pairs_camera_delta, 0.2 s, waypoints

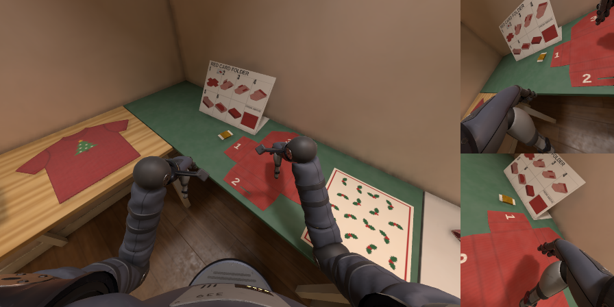R 179 40 619, 0 66 75, 6 -75 66, 96, tips 15 -12 123, 21 106 124, 4 106 125, -13 107 122, -28 104 102. L -144 93 544, 0 66 75, -6 75 -66, 96, tips 15 12 123, 21 -106 124, 4 -106 125, -13 -107 122, -28 -104 102. Base. Camera 580, 0 -66 -75

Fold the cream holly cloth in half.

R: position x=+2 y=+0 z=+0 rotation rx=+0.0 ry=-0.1 rz=+0.1 | L: position x=+2 y=-1 z=+1 rotation rx=+0.0 ry=+0.0 rz=+0.0 | base forward=+1 left=+0 turn_left=-4.6
